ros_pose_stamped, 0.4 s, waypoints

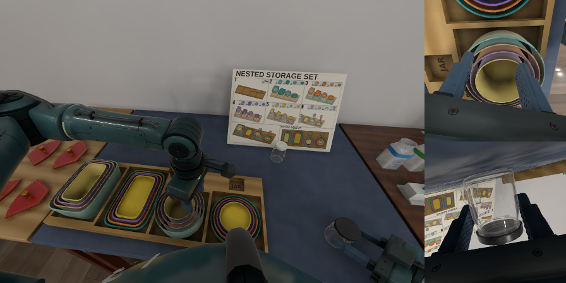R 318 -301 42, 67 68 -30, -71 70 0, 54. L 330 88 105, 0 -2 -100, -96 27 0, 53. Base. Head 8 43. Camera 111 11 517, 72 10 -68, 14 -99 0
right_pose: {position: {x: 0.3179, y: -0.3008, z: 0.0424}, orientation: {x: -0.312, y: 0.743, z: 0.227, w: 0.546}}
right_gripper: {position: 0.0540}
left_pose: {position: {x: 0.3299, y: 0.0878, z: 0.1050}, orientation: {x: 0.606, y: -0.796, z: 0.008, w: 0.006}}
left_gripper: {position: 0.0528}
base: {forward: 0.0000, left: 0.0000, turn_left: 0.000}
head: {pan: 0.136, tilt: 0.752}

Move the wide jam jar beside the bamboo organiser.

right_pose: {position: {x: 0.3175, y: -0.3003, z: 0.0827}, orientation: {x: -0.311, y: 0.741, z: 0.229, w: 0.549}}
right_gripper: {position: 0.0434}
left_pose: {position: {x: 0.3301, y: 0.0876, z: 0.1047}, orientation: {x: 0.606, y: -0.795, z: 0.008, w: 0.006}}
left_gripper: {position: 0.0523}
base: {forward: 0.0000, left: -0.0001, turn_left: 0.000}
head: {pan: 0.139, tilt: 0.752}
